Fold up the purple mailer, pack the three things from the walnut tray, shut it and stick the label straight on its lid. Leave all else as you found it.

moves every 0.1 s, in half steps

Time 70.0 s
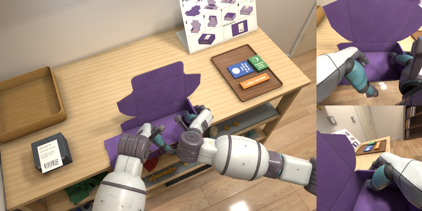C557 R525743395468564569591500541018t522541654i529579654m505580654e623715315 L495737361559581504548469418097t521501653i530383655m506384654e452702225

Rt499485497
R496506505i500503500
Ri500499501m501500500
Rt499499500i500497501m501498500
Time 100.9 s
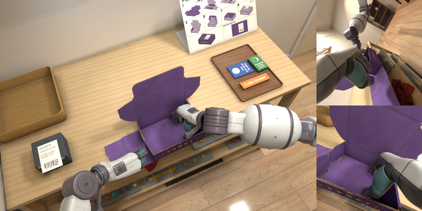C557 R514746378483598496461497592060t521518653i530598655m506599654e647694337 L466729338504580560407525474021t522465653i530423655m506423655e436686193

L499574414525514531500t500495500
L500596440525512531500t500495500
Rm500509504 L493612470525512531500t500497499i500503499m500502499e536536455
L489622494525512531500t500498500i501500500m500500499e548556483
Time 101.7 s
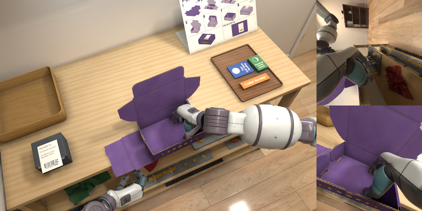C557 R514746378483598496461497592060t521518653i530598655m506598655e647693337 L459759334491560580401499490014t522459653i530425655m506425654e448698182

Rm499509503 L467510548
L480506527
hold
Rm499510503
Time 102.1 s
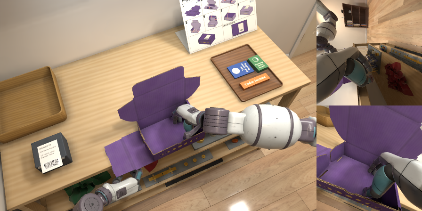C557 R514746378483598496461497592060t521518653i530598655m506598655e647693337 L456760339491560580401498490014t522459653i530425655m506425654e448700188

hold
L498500503
L493496500
L485482496500502497500
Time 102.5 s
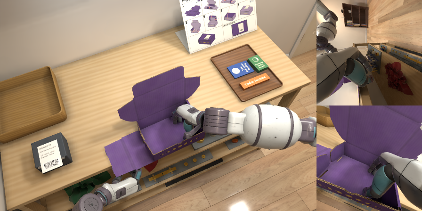C557 R514746378483598496461497592060t521517653i530598655m506598654e647693337 L456759339491560580401498490014t522459653i530425655m506425654e448699188

Rm500510503 L481458496500508493500
L480438500501512486500t500503500i500498500m500497500
L485430504499514477500
L493432510498514469500i500497500m499496501e489490529
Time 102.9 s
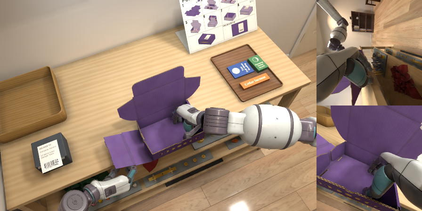C557 R514746378483598496461497592061t521517653i530598655m506599655e647693337 L453746338504560580401510498018t522461653i530423655m506422654e445696189

L508430519498514466500t500504500i500496500m499495501e490496540
Rm499508503 L524432528495512464500t500503500i500497500
L544440535487510460500t500505500i500495500m500493500
L555452541480506460500t500502500i500498500m500496500
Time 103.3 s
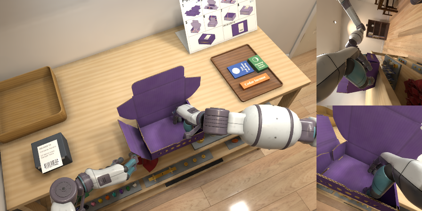C557 R514746378483598496461497592061t521517653i530598655m506600655e647693337 L460732342526561575407535504027t521466653i530418655m506417654e444696197

Rm499507503 L563470539475502464500t500504500i500496500m500493500
L557478535474500471500t500502500i500498500m500496500e502504541
Rm499507503 L538476526477498481500t500505500i500495500m500493500e493492530
Rm499506503 L520470520481498488500t500505500i500496500m500493500e488484523
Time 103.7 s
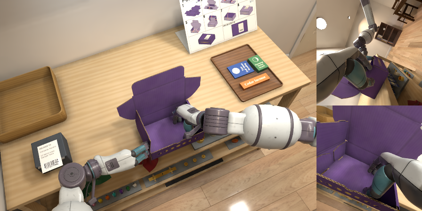C557 R514746378483598496461497592061t521517653i530598655m506600655e647694337 L471727348538567564414552496035t521469653i530414655m506412654e445697206

L514468515483500490500e489482522
L516474519480500490500
L521488528472498491500
Rm499506503 L525504536463496493500i500498500
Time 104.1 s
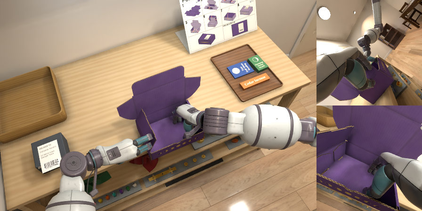C557 R514746378483598496461497592061t521517653i530598655m506600655e647693337 L474722351542575552418556486040t521472653i530417654m506407654e442693212

Rm499505502 L525516541460496493500i499495501m500503500
L519524542464496495500i499493501m500504500
L512524534468496503500
Rm500504503 L508520526472496511500i500495501
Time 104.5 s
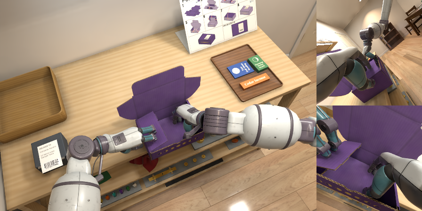C557 R514746378483598496461497592061t521517653i530598655m506600654e647693337 L478726357541585533419551471041t521472653i529411654m506411654e442690224

L505514521474496515500i500497501
Rt500501500 L503518522475496517500e487470540
L499524524474498515500
L498530523475498517500i500501500
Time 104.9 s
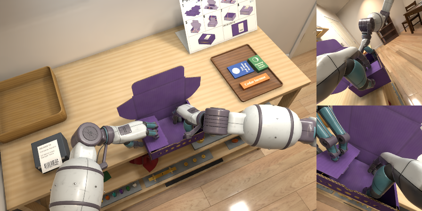C557 R514746378483598496461497592060t521518653i530598655m506600655e647693337 L478730360532593517415536462042t521472653i529408655m506411654e440685233

Rm499503502 L498534519480500520500i500503500
L501534516485500524500
L504528511487500528500i500502499m500502500
L506522509486500529500
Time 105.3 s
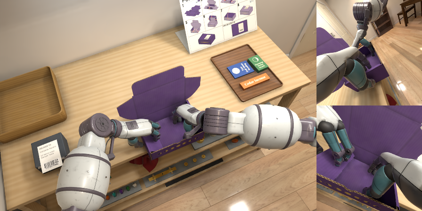C557 R514746378483598496461497592060t521518653i530598655m506599655e647693337 L478736362515599507410516459041t521472653i529411655m506411654e441681240

L506518509485500531500i501501499
Rm498503502 L506518509487500528500m500502501
hold
hold
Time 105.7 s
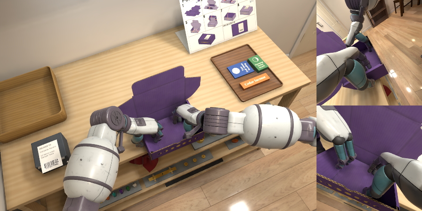C557 R514746378483598496460497592060t521518653i530598655m506599654e647693337 L479738363500600500409500458040t521472653i530412654m506411655e441678245

hold
hold
Rm499502502 L495504506512500507500t500497500i499501500m500503499
Rm499502503 L491506508525500513500t500495500i499503500m500502499
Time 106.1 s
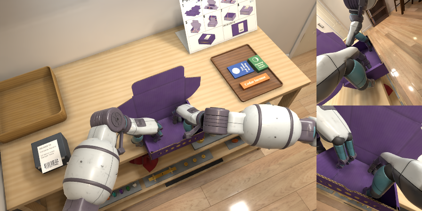C557 R514746378483598496460497592060t521518653i530598655m505599654e647693337 L479738363499600503409500458040t521472653i530412654m506411655e440678244

L490506507531502515500i500500501e483500455
L488504509532502514500t500498499i500501500m500502499e483500455
Rm500502502 L488504509532502514500t500497499i500502499m500503499
L490508510532502514500t500496499i500505499m500504499
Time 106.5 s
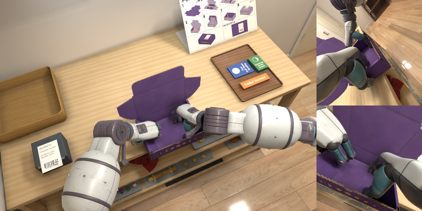C557 R514746378483598496460497592060t521518653i530598655m505599655e647693337 L476738365489596525409500459035t521467653i530411654m506413654e437679235

L489508512532502514500
L488508509532502514500
Rm499502502 L488508509534500515500
L487508510534502515500t500499500i500503500m500501500
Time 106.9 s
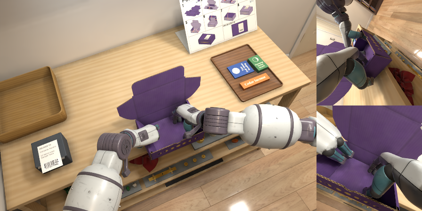C557 R514746378483598496460497592060t521518653i530598655m506599655e647693337 L474739368478585548409500459029t521464652i530413654m506416654e436681227

L489508512532502514500t500498500i500504500m500502500
L487510510532502514500t501497499i500505499
L487510510534502515500t501495499i499506499m500503500
Rm499501502 L486512509534502515500t501495499i499507499
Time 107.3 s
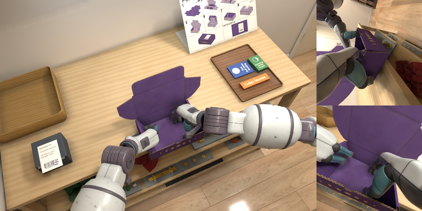C557 R514746378483598496460497592060t521518653i530598655m506599655e647693337 L472739371472570566408500461025t522460651i530413655m506418654e437684220

L484512511534500515500t500495499i500508498m500503499
L486512512532500514500t500496499i500509498m500503499
L492506511520500510500t500496499i500510498m500504499
L494500508t500496499
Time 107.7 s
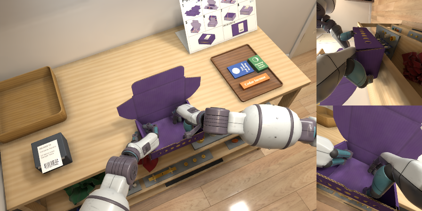C557 R514746378483598496460497592060t521518653i530598655m506599655e647693337 L471739372468555577408500461019t522457651i530415654m506420653e438688215

L496496505t500496499i500510498
L499496504t500494499i500511498m500503500
Lt500493498m500503499
L498498503t500491497i499511497m500503499
Lt500489497i499512497m500504499
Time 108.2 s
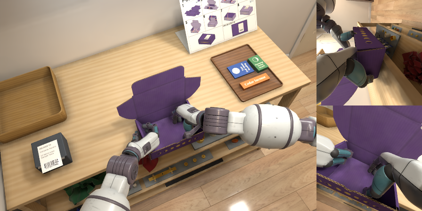C557 R514746378483598496460497592060t521518653i530598655m506599654e647693337 L471738373467555577408500461016t523456651i530417654m506422653e439689214

Rm498501502 Lt500489497i499513497
Lt500488496i500513497
Lt500486496i500514497m501505499
Lt500485495i500515496
Rm499501502 Lt500484495i500516496
Lt500487496i500512497
Lt500496499i500504499m500501499
Lt500501500i500499500m500499500
hold
Lt499501500i500499500m500499500
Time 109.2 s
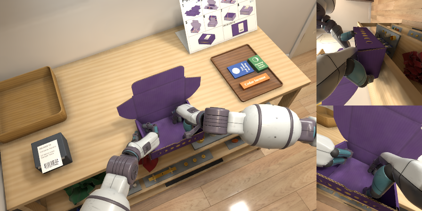C557 R514746378483598496460497592060t521518653i530598655m505599654e647693337 L471738373467554577408500461019t524457652i530415655m506422654e439688214

Rm500500502 Lt500501500m500499500
hold
L500506507494500498500t500501500
L503510512488502493500
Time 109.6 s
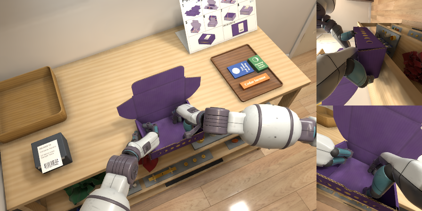C557 R514746378483598496460497592060t521518653i530598655m506599654e647693337 L471738373467556577408500461021t523458652i530414655m506421654e439688215

L504510515483502492500
L505512514485502494500t498504501i500502499m500499500
L501508508491500496500t499495499i500507498m500502499
L498506503t501484495i500512497m500505498
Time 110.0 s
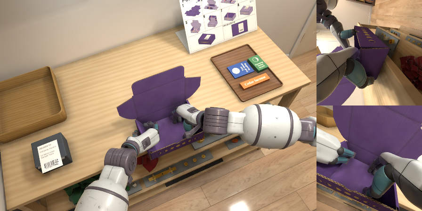C557 R514746378483598496460497592060t521518653i530598655m506598654e647693337 L472740375471564571407500462025t522463653i530416654m506420654e438687220

L494502501t503472491i499517496m500509497
L496502499t504470489i499517495m500508497
L494502498t504472490
Rt500499500 L493502500i500517495m500508498
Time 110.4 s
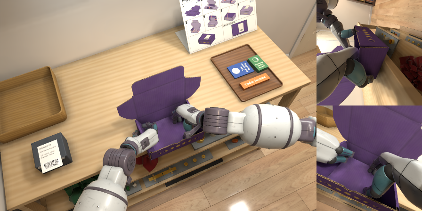C557 R514746379483598496460497592060t521518653i530598655m506598654e647693337 L471740374471564571407500462015t522457652i529419654m506424653e438686220

L493502500t504474490i500517495
L493502500i500517495m500509497
L494502498t503475490m501509497
Rm499501501 L494500498
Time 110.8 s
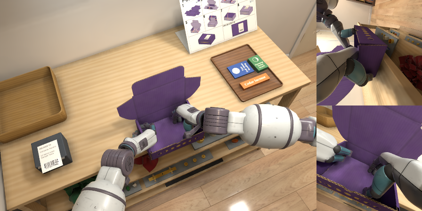C557 R514746379483598496460497592060t521517653i530598655m506598654e647693337 L470740374471564571407500462004t523451650i530427652m506427652e437685219

L499498502m501509497
Rt500501500 L502494501t502481492i500509497m500509497
Rm498501502 L503492502t503478491i499511496m500510496
L503490502
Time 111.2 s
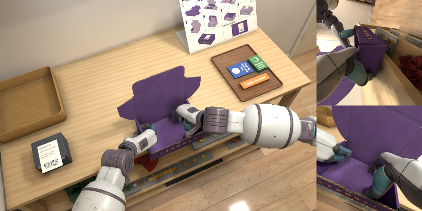C557 R514746378483598495460498592060t521517653i530598655m506598654e647693337 L470739374471564571407500462004t523451651i530426653m506427653e437685219

L503492502i499512497m500511496
L503496502t503477490
Rt501501501
Rm499501503 Lt503475489i500512495m501512495
Rt502501501m500501503
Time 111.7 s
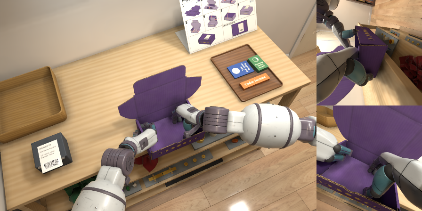C557 R514746378483598495460498592060t520518653i530598655m505598654e647693337 L471738374471564571407500462004t523451651i529428653m506427654e437685219

Rt502500500
hold
hold
Rm499502502 L501510498506498502500t503477491i500510497m500511495
L504518495511498506500t502479492i500508498m500510496
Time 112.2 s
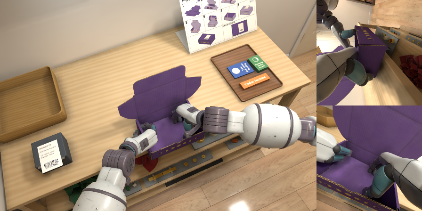C557 R514746379483598496460497592060t522518653i530598655m506598654e647693337 L470739373470562573408500462004t523452651i530428653m506428654e437686218

L503526492515498506500t502481493i500506498m500509496
L503524492515498506500t502483493
Rm499503503 Lt502483494i500505499
Rt499500500 L504524495t502488496i500504499m500506497
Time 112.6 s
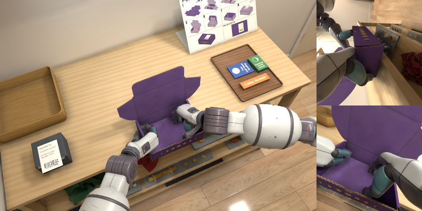C557 R514746378483598496460497592060t522518654i530598655m506598654e647693337 L471740373467557575408500460004t522452652i530427653m506428654e439688215

L502526497t501496499i500501500m500502499
L501528496t501500500i500499500m500499500
L501530496t501500500
L500530497t501500500i500499500m500499500
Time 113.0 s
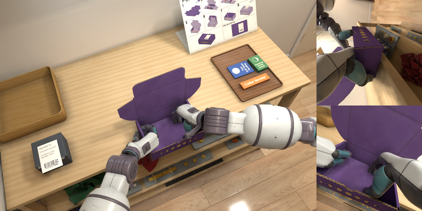C557 R514746378483598496460497592060t521518653i530598655m506598655e647693337 L471741373468558575408500460008t521455652i530427654m506427654e439688216

Rm499502502 L500528497509502504500i500498500m500499500
Lt501501499i500496500m500497500
Lt502501499i500498500m500497500
Lt502501499
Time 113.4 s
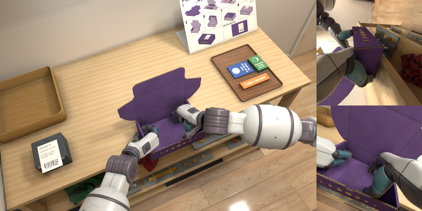C557 R514746378483598496460497592060t521518653i530598655m506599655e647693337 L471741373468559575408501460012t522456652i530424654m506424654e439688216

Li500502500
hold
L497524498t500503500i500499500m500497500
L497516498t499506501i500496500m500496500
L497508498t499507501i500495500
Rt500500499 L498500499t499505501i500496501
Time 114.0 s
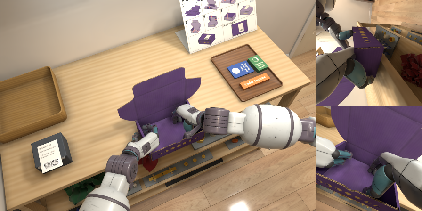C557 R514746378483598496460497592060t521518653i530598655m506598655e647693337 L471741373468558575408501460019t522461652i530423654m506421654e439688215

L498494499t499503501
Rm500503502 L498494499m500499500
hold
Rt500500501
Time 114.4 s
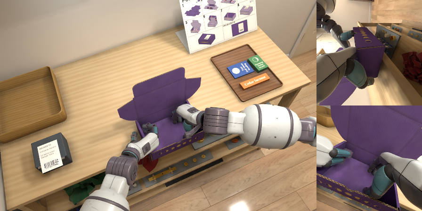C557 R514746378483598496460497592060t521518653i530598655m506598654e647693337 L471738372467555577408500461025t521465653i530419655m506419654e439688214

hold
hold
Rm499503502
L499508502
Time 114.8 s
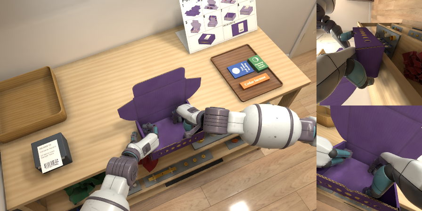C557 R514746378483598496460497592060t521518654i530598655m506598654e647693337 L471739372467554578408500461025t521465653i530419655m506419654e439688214

L500508503
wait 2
L499506502
Rt500500499
Rm499504502 Lt500498500i500502500m500503500
Lt500495499i500503499m500501500
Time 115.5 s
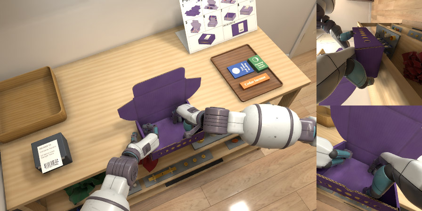C557 R514746378483598496460497592059t521518653i530598655m506598654e647693337 L471739372467554577408500461025t521465653i530420655m506419654e439688214

Lt500499500i500501500
Lt500497500i500503500m500503500
R501496498t500500501m500501501 L499504504500498500500t500497500m500504500
R498444499495500494500t500505500i500497499m500499500e491472523 Li500504500m500504500
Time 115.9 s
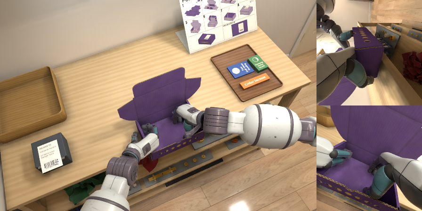C557 R514745378484599495460498592060t521518653i530598655m506600655e647693337 L471739372467555577408500460018t522461653i530423654m506422654e439689214

R499392504498500493500t501512499i500492499m500495498e490450537 Lt500496500i500504500m500504500
R506362509499500494500t501519497i500488498m500493498e493438542 Li500504500m500504500
R538390516499500494500t500498501i500501501m500499501e519446532 L500504497t500497500i500504500m500504500
R579428531500500493500t499492501m500500501e558456519 Lt500497500i500505500m500505500
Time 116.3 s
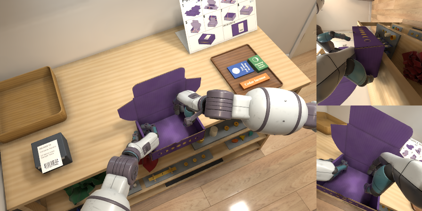C557 R517722380487599495460499592039t522532652i530589653m506594653e648683344 L471739373467555577408500460010t522457653i530427655m506427654e439689214

R613466546500502493500e591462505 L500502503t500496500i500499500m500505500
R625492553500502493500e605468493 L502502507499502502500t500501500i500499500m500502500
R628506553502500494500e608470485 L501502508t500494498i500505498m500501499
R626514551502500494500e605470479 Lt501486496i500510497m500503498
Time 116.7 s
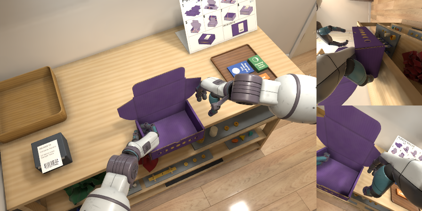C557 R538718388491600496461500592054t521521653i530595655m506595654e668676344 L471739374467555577408500461009t522458653i530427655m506429655e439688215

R625522550501500496500e602472473 Lt502481493i500513495m501505497
R623528549501500496500e594472470 Lt502482494i500510497
R624542547502500494500e588474468 L501504498i499511496m501506497
R621542548502500494500e582474466
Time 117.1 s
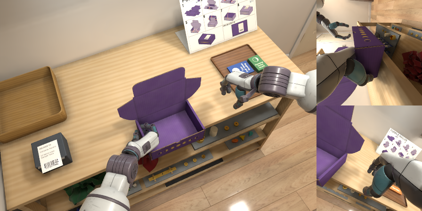C557 R567723399496600498461500592055t521520653i530595655m506595654e688670338 L471739374467555577408500461004t522455653i530430654m506430654e439689215

R620542549502502494500e575472466
R621542548502502494500
R596534539
R548518519
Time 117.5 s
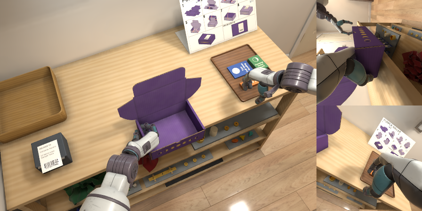C557 R589730408500600499461500592055t521520653i530595655m506595654e702665331 L471739374467555577408500461004t522455653i529430654m506430654e439689215

hold
R498500499501500498500
R498502499
hold
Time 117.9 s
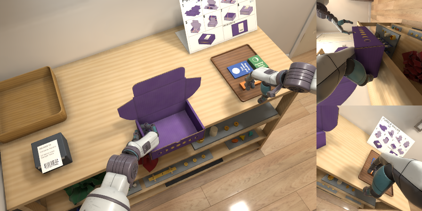C557 R592731409500600500461500592055t521520653i530595655m506595654e703665330 L471739374467555577408500461004t522455653i529430654m506430654e439689215

hold
hold
L501498498
hold
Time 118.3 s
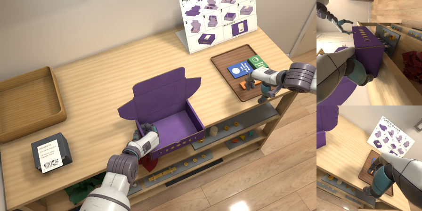C557 R592732409500600500461500592055t521520653i530595655m506595654e703665330 L471739374467555577408500461004t522455653i529430654m506430654e439689215

hold
hold
B502498500
B507493500
B516485500
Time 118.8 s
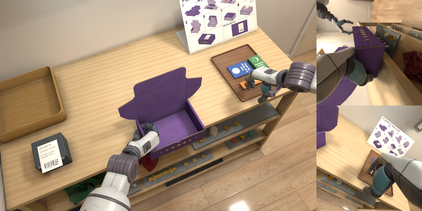C557 R593731410500600500461500592055t521520653i530595655m506595654e704665332 L472739374467555577408500461004t522455653i529430654m506430654e440689216

L504502505500500500500 B525477500
L504504508 B531471500
B534469500
B532470500
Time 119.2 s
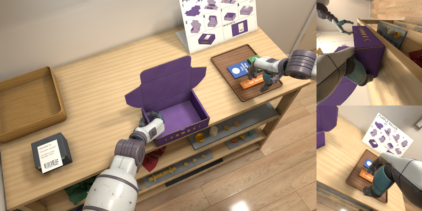C557 R599732426500600500461500592055t521520653i530595655m506595654e709665347 L478739390467555577408500461004t522455653i529430654m506430654e445689231

B527475500
B519482500
B510491500
hold
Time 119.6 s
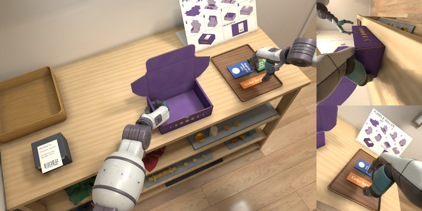C557 R603732438500600499461501592055t521520653i530595655m506595654e713665358 L482739402467555577408500461004t522455653i529430654m506430654e449689243

hold
hold
hold
hold
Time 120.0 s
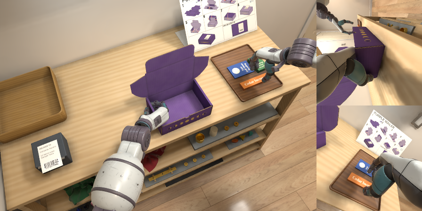C557 R602731436500600500461500592055t521520653i530595655m506595654e713665357 L481739400467554577408500461004t522455653i529430654m506430654e449689242

hold
hold
hold
hold
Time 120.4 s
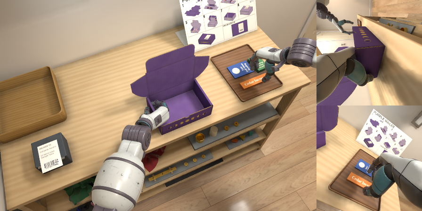C557 R602732437500600500461500592055t521520653i530595655m506595654e713665358 L481739401467555577408500461004t522455653i529430654m506430654e449689242

hold
R493532502 Lt502489497i500507498m500503499
R489560502 Lt500497500i500502500m500501500
R488562499500498500500 L500502500t500501500i500499500m500499500
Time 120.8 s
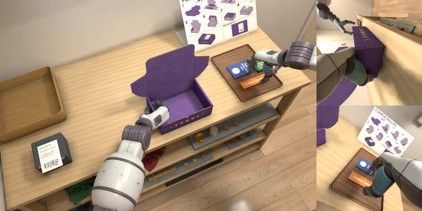C557 R601738437500600499461501592055t521520653i530595655m506595654e711668357 L481739401467555577408500461005t522456653i530430654m506430654e449689242

R494538501 Lt500499500i500501500m500501500
R500526500 L500500500t500499499i500500499m500500499
R501526498 L501496498498500499500i500501499
R500516500 L501470496486500495500t500501499i500498499m500498499
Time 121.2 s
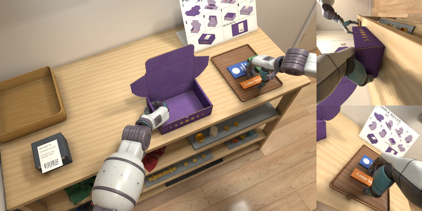C557 R601745437500600500460500592055t521520653i530595655m506595654e710671357 L482739401467555577408500461008t522457653i530429654m506429654e449689242

R500506500 L500440493476500489500i500499500
R500500500 L500424490468500486500t500504500i500495500m500495500
L502426487466500485500t500503500i500497500
L500424490466500485500t500505500i500494500m500494500
